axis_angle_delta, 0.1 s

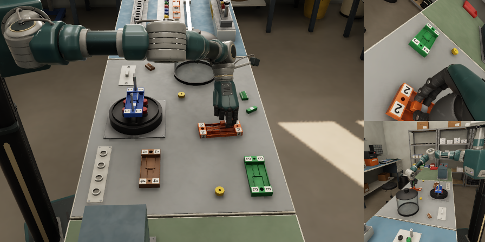R 589 -274 38, 0 0 -100, -29 -96 0, 9, tips 15 31 124, 24 54 125, 6 56 125, -10 42 56, -22 42 51. Base. Camera 106 -1089 832, 28 71 -65, 93 -37 0

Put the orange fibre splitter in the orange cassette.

position: 0.0 -0.3 -0.5; rotation: 0.02 0.02 -1.00 2.5; gripper: 0.0; thumb: 0.2 1.8 -0.6; index: -0.2 -1.0 -0.4; middle: 0.0 -0.8 -0.4; ring: 0.0 -0.1 0.1; little: 0.0 0.0 0.0
base: 0.0 0.0 0.0
